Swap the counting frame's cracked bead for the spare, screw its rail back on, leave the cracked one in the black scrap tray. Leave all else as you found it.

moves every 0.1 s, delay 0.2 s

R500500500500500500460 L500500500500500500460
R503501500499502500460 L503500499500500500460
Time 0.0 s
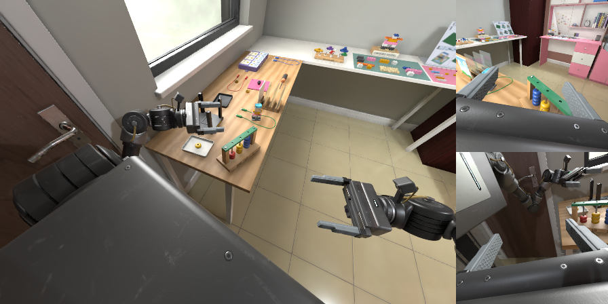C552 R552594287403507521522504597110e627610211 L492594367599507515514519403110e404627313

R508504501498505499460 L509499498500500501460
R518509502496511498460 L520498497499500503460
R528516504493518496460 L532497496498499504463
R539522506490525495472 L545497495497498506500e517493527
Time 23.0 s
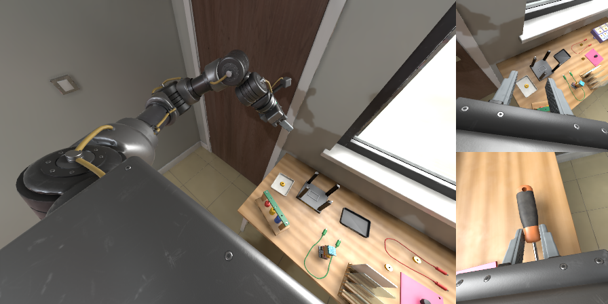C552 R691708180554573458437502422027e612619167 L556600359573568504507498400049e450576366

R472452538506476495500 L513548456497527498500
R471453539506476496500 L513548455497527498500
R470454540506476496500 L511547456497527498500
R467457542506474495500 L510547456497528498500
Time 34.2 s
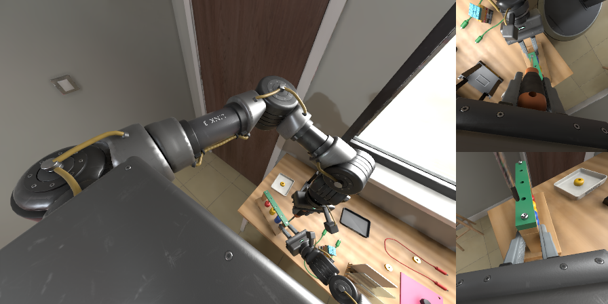C552 R565701297463547580591500542024e603632191 L566650295500600499401500513032e524556331

L499510501
L499508500
L500507500
L500506500500497500500
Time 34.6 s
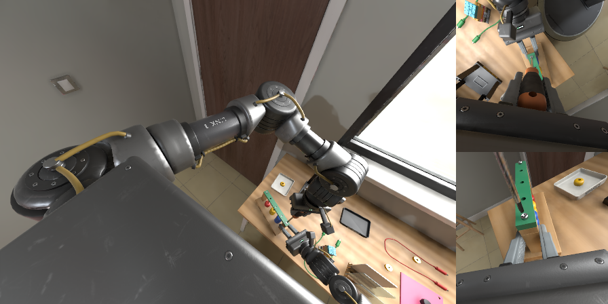C552 R565701297463547580591500542024e603632190 L565654295500600499401500513032e524559331

L500504500501483500500
L499505500500466500500
L499505500500456500500
L499506501500453500500e499507500
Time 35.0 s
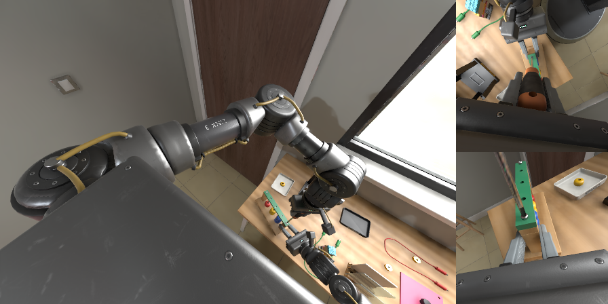C552 R565701297463547580591500542024e603632191 L566655295500600500400500499032e524561331

L499505500500453500500e499504500
L499506500500453500500e501501499
L500506500500453500500e499503500
L500506501499453500500e499508500
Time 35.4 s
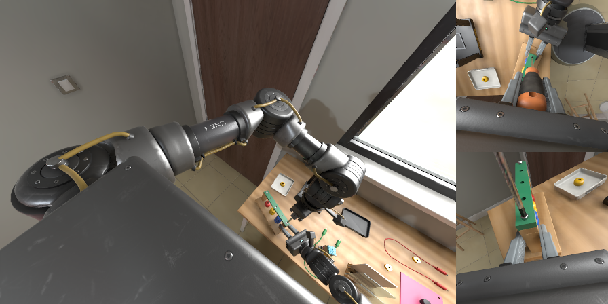C552 R565701297463547580591500542024e603632191 L566656295501600500419501441032e523563331

L500507501499453500500e499505500
L499507500500451500500e500505499
L499507500500447500500e502503498
L500507500500443500500e500506499
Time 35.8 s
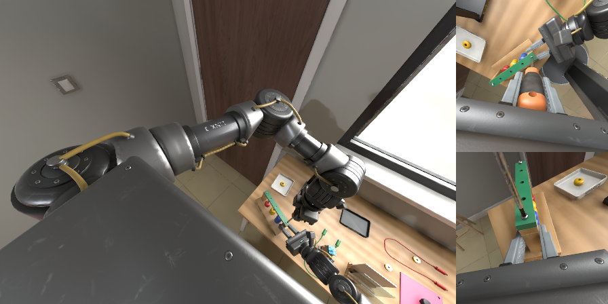C552 R565701297463547580591500542024e603632191 L566656295500600500469500405032e524564331

L500507501499441500500e501503499
L500507501500440500500e498507500
L499507501500440500500e499505500
L500507501500439500500e499506500
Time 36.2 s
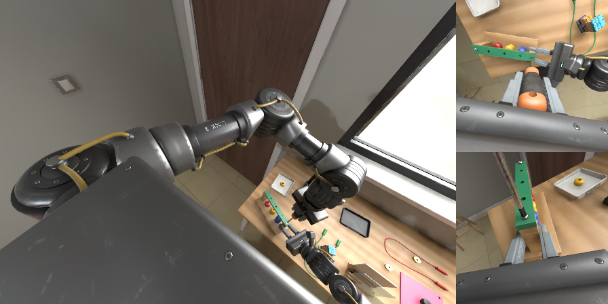C552 R565701297463547580591500542024e603632191 L566655295500600500543500410032e524563331

L500507501500439500500e499503500
L500507501500439500500e500505499
L499507501500440500500e501502499
L499507501500439500500e501505499
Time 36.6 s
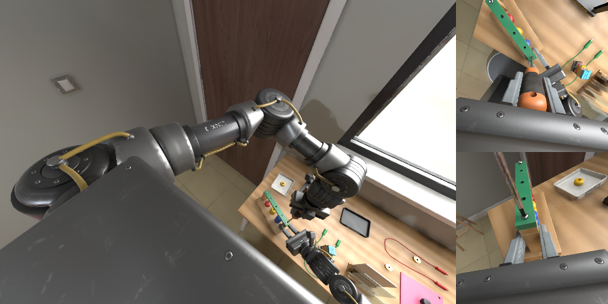C552 R565701297463547580591500542024e603632191 L566656295500600500595500468032e524564331

L499507501500440500500e499505500
L499507501500440500500e500506499
L499507501500440500500e499504500
L499507501500439500500e499506500
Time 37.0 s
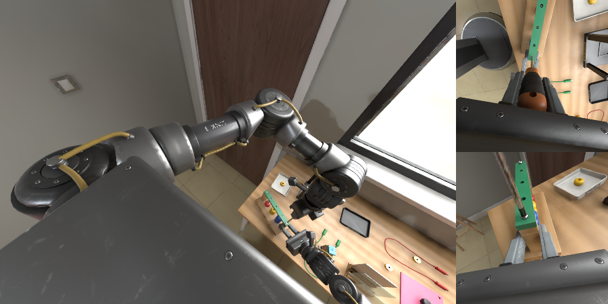C552 R565701297463547580591500542024e603632191 L566656295500600500589500546032e524563331

L500507501500440500500e500503499
L500507501500443500500e499504500
L499507501500462500500e499506500
L499507501500482500500e498506501
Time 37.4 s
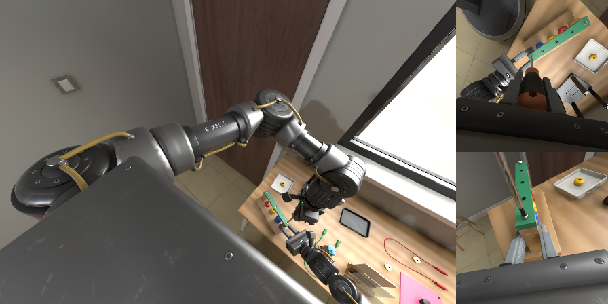C552 R565702297463547580591500542024e603632191 L566656295500600500528500596032e524564331

hold
hold
hold
L499501501500506500500
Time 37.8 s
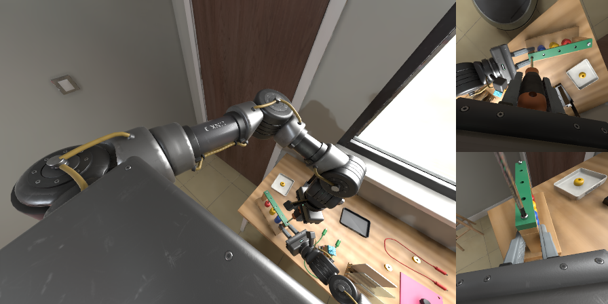C552 R565701297463547580591500542024e603632191 L566656295500600500504500600032e523564331

L499496501500515500500
L499494501500534501500
L499495501500552501500
L500498499500563500500e506481495
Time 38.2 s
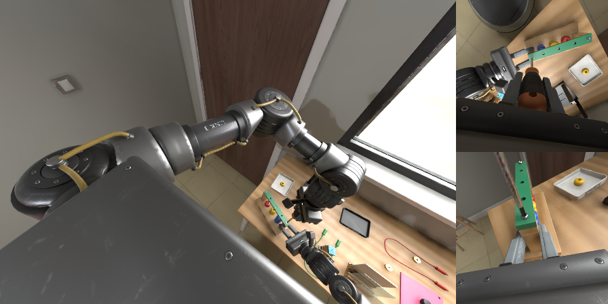C552 R564701297463547580591500542024e603632190 L565655295500600500517500598032e523563331

L500499500500566499500
L500499500500566500500
L499500500500565500500e506480494
L500500500500566500500e505485493
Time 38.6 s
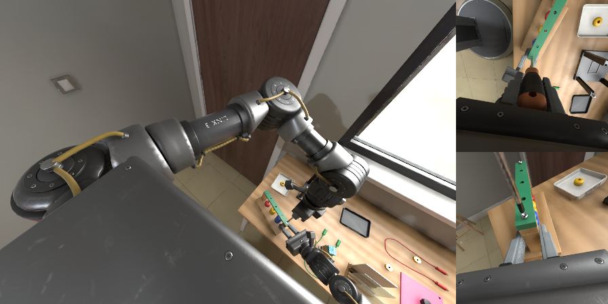C552 R564701297463547580591500542024e603632190 L565654295500600500584500554032e525556330

L500500500500567500500e503492497
L500500500500567500500e501499501
L499499500500566500500e500499500
L499499500500566499500e499499501
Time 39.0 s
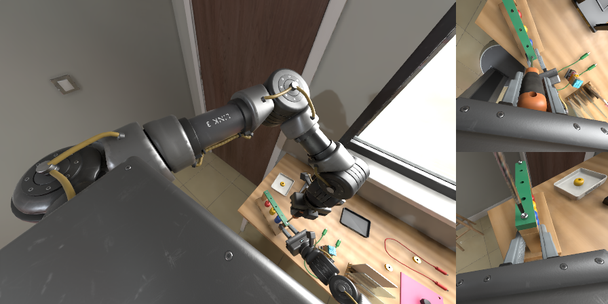C552 R565701297463547580591500542024e603632191 L565654295500600500595500469032e526551328

L499499500500566499500e499499502
Re500500500 L500500500500566500500e500499500
L500501500500566500500e500502499
L500500500500566500500e500499500
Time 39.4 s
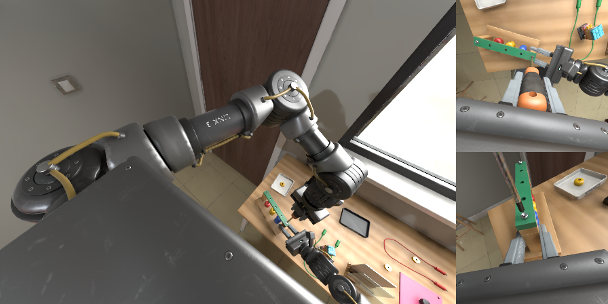C552 R565702297463547580591500542024e602633191 L565655295500600500535500406032e526551328

L500499500500566500500e500499501
L499500500500565500500e499503501
L499500500500566500500
L500500501500567500500e500500500
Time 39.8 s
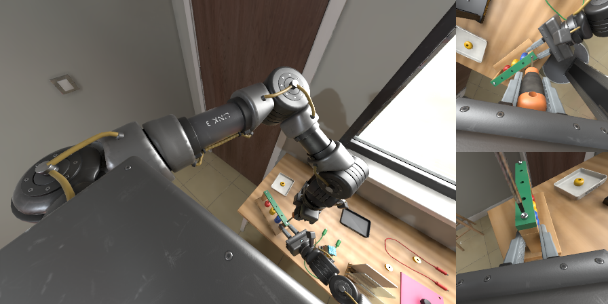C552 R564701297463547580591500542024e603632190 L565654295500600500450500413032e526550328

L500499500500565500500e501497498
L500500500500555500500e499503500
L500500500500542500500
L499503500500524500500
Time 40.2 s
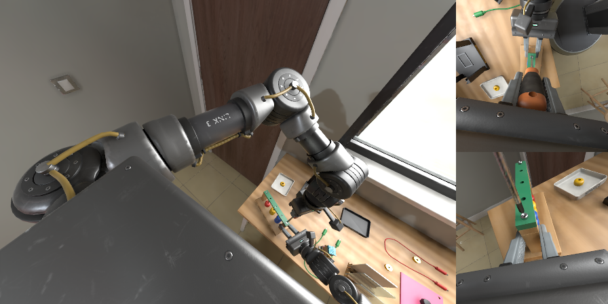C552 R564701297463547580591500542024e603633190 L565654295500600500401500483032e526551328

L500503500500510500500
L499505500
L499506500500496500500
L499504500500476500500
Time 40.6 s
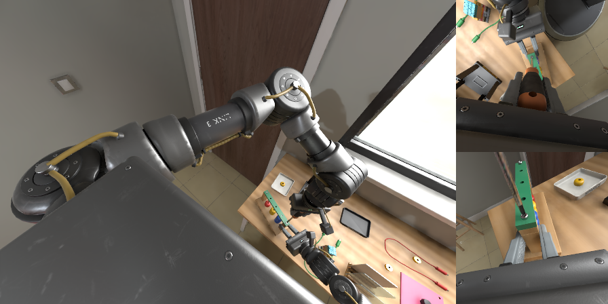C552 R565701297463547580591500542024e603632190 L565655295500600500401500513032e527550327

L499504500500453501500
L499504500500439501500
L499504501500435500500
L499504501500434500500
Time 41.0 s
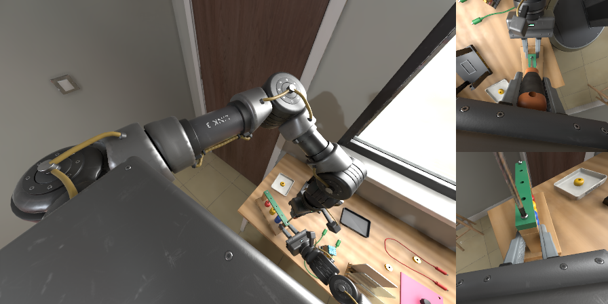C552 R565701297463547580591500542024e603632191 L566655295500600500404500473032e526553328

L499504501500434500500e494518505
L499504501500435500500e497517502
L499504501500434500500e498513501
L500504501500434501500e498509500
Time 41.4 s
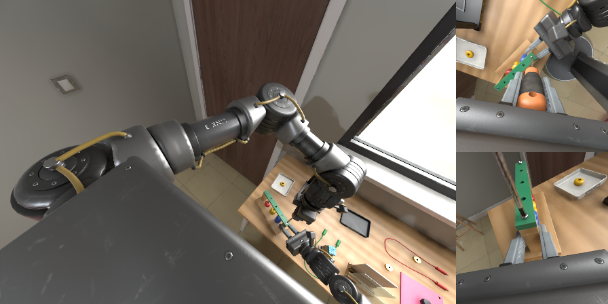C552 R565701297463547580591500542024e603632191 L565655295501600500458500409032e524560331

L500504501500434501500e501506498
L500504501500434500500e500504499
L499504500501434500500e500502499
L499504501500435500500e501502499
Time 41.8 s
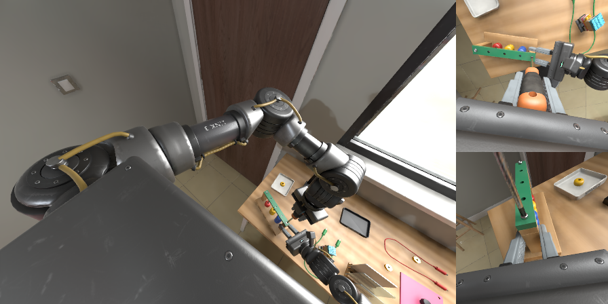C552 R565701297463547580591500542024e603632191 L566655295500600500543500410032e523563331

L499504501500434501500e502500498
L500504501500434501500e500504499
L499504501500435501500e502500498
L499504501501434501500e502503497
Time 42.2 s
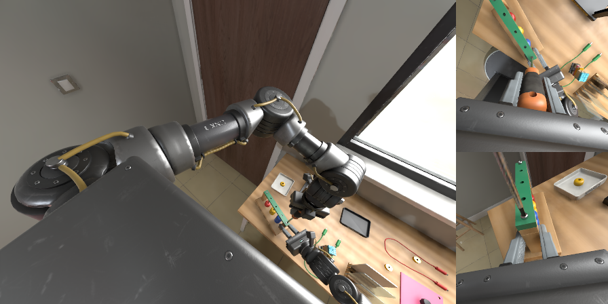C552 R565701297463547580591500542024e603632191 L566655295500600499597500475032e523562331

L499504501501434500500e500501499
L499504501501434501500e499506499
L499504501500434501500e499502500
L499504501500433501500e502501498
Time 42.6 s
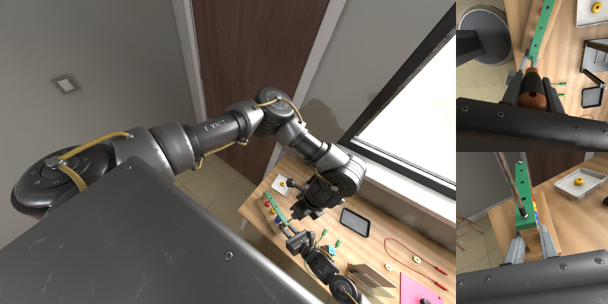C552 R565701297463547580591500542024e603632191 L566655295500600500582500557032e523563331

L499504501500438501500e502500498
L499504501501458501500e501502498
Le500502499
L498504500501496500500
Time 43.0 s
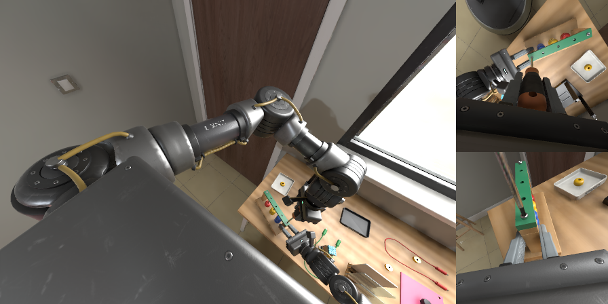C552 R565701297463547580591500542024e603632191 L566655295500600499512501599032e523562331

hold
L499504501
L499501501500502501500
L500497501500508501500
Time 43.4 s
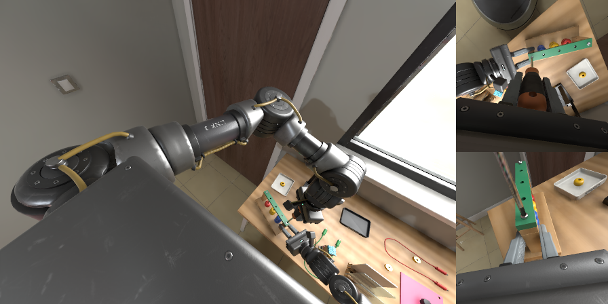C552 R565701297463547580591500542024e603632191 L566655295501600500505500600032e523563331

L500495501500523501500
L500495500501543500500
L499497499500558500500e506481495
L499499500500565500500
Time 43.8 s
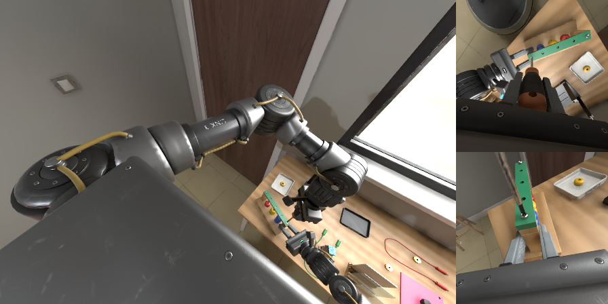C552 R564701297463547580591500542024e603632190 L565654295499600500525501597032e523561331

L500499500500566500500
L500499500500566500500
L500500500500566500500
L500500500500566500500e503491496
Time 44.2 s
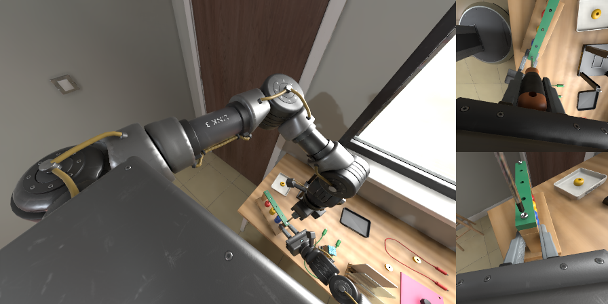C552 R564701297463547580591500542024e603632190 L565654295500600500590500544032e525554329

L499500500500566499500e500496501
L499499500500566500500e500500503
L499499500500565500500e500500502
L500500500500566500500e500501502
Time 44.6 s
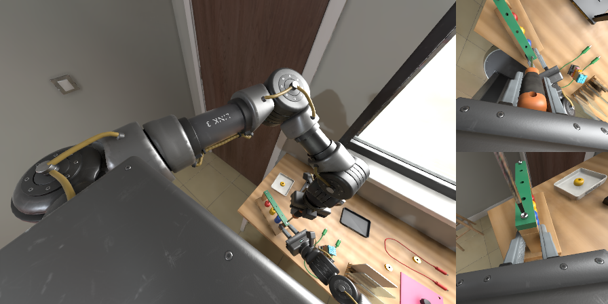C552 R564701297463547580591500542024e603633191 L565654295500600500591500458032e526551328

L500500500500566500500e501498501
L500500500500566500500e500500501
L500499500500566500500e501496499
L500500500500566500500e500500501
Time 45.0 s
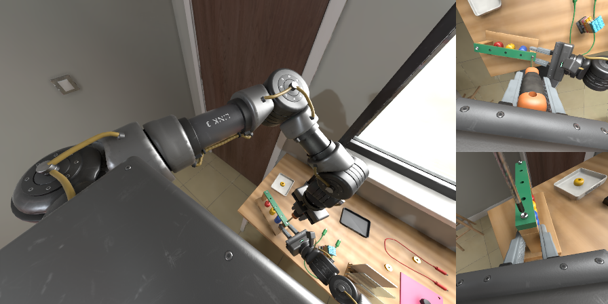C552 R565701297463547580591500542024e603632191 L565654295500600500525500403032e526551328

L500499500500566500500e500502503
L499500500500566500500
L500499500500566500500e500500502
L499500500500566500500e500499501
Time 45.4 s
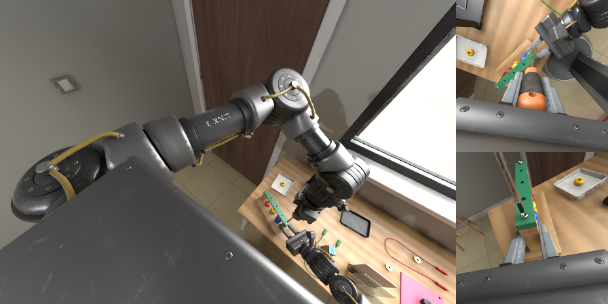C552 R565701297463547580591500542024e603632190 L565654295500600500440500420032e526551328

L499500500500560500500e499502501
L500500501500550500500
L500502500500533500500
L500503500500517500500
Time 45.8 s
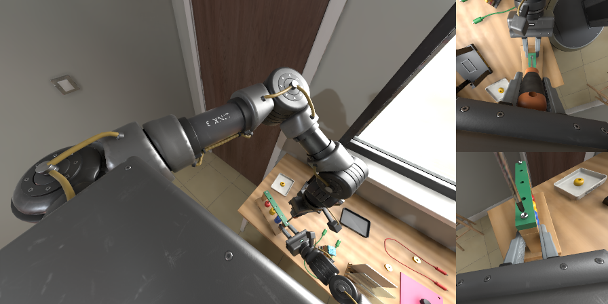C552 R565701297463547580591500542024e603632190 L565654295500600500400500491032e526550328

L500504500
L500504500e499508502
L499504500500486500500e497518506
L499503500500463500500e495524508
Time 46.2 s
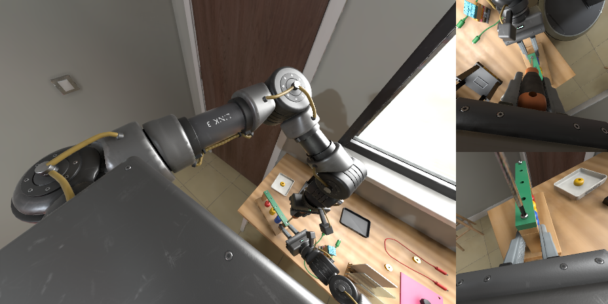C552 R565701297463547580591500542024e603632191 L566655295500600499401500513032e527549327

L499503501500444500500
L499503501500437500500
L499503501500434500500e497515503
L500503501500434500500
